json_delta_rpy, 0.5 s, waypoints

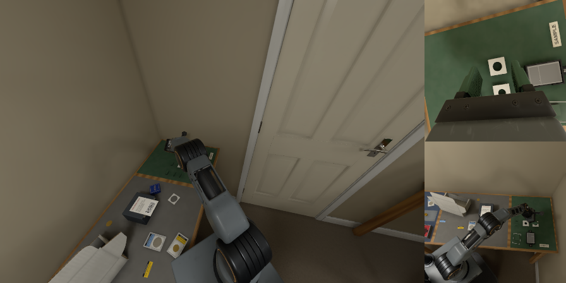R 726 -68 922, 45 -47 -76, -71 -70 0, 58. Base. Camera 14 123 1600, 66 -39 -65, -51 -86 0

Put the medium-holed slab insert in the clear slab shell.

{"arm": {"position": {"x": 19.8, "y": -17.8, "z": -70.2}, "rotation": {"roll": 0.2, "pitch": 0.0, "yaw": 1.9}}}
